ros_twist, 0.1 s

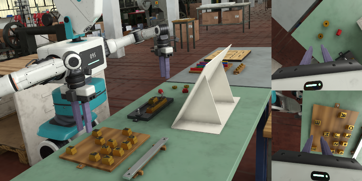R 295 -351 64, 1 1 -100, 99 -14 1, 33. L 381 354 73, 0 0 -100, 76 -66 -1, 38. Camera 908 -1158 496, -41 86 -30, 91 40 -10

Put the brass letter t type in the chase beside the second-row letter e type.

right_twist: {linear: {x: -0.058, y: -0.246, z: -0.004}, angular: {x: 0.00, y: 0.00, z: 0.00}}
right_gripper: {position: 0.033}
left_twist: {linear: {x: 0.000, y: 0.000, z: 0.000}, angular: {x: 0.00, y: 0.00, z: 0.00}}
left_gripper: {position: 0.038}
